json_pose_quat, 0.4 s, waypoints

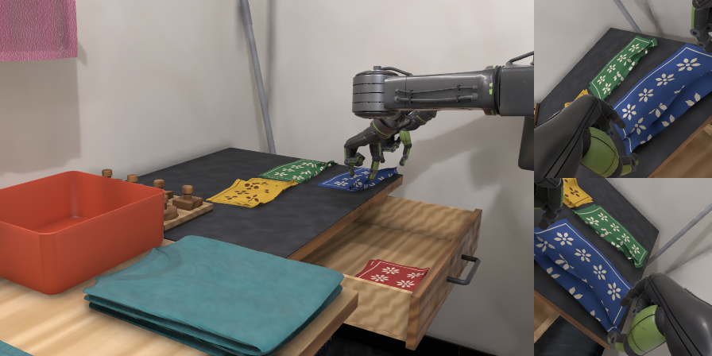R 508 -299 808, 1 1 -100, 99 15 1, 26, tips 15 19 124, 15 75 125, 7 44 74, -10 40 66, -21 39 59. L 515 -98 807, 0 0 -100, -99 15 0, 26, tips 15 -18 124, 15 -75 125, 7 -43 74, -10 -40 66, -21 -39 60. Base. Camera -82 1258 1201, 53 -80 -27, -83 -56 2
{"right": {"position": [0.508, -0.299, 0.808], "rotation": [0.002, 0.650, 0.760, 0.007], "gripper": 0.026, "thumb": [0.015, 0.019, 0.124], "index": [0.015, 0.075, 0.125], "middle": [0.007, 0.044, 0.074], "ring": [-0.010, 0.040, 0.066], "little": [-0.021, 0.039, 0.059]}, "left": {"position": [0.515, -0.098, 0.807], "rotation": [0.002, -0.651, 0.759, -0.001], "gripper": 0.026, "thumb": [0.015, -0.018, 0.124], "index": [0.015, -0.075, 0.125], "middle": [0.007, -0.043, 0.074], "ring": [-0.010, -0.040, 0.066], "little": [-0.021, -0.039, 0.060]}, "base": [0.000, 0.000, 0.000]}

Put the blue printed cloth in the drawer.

{"right": {"position": [0.508, -0.296, 0.777], "gripper": 0.025, "middle": [0.006, 0.043, 0.074], "ring": [-0.010, 0.041, 0.066]}, "left": {"position": [0.523, -0.097, 0.775], "gripper": 0.025, "little": [-0.021, -0.039, 0.059]}}
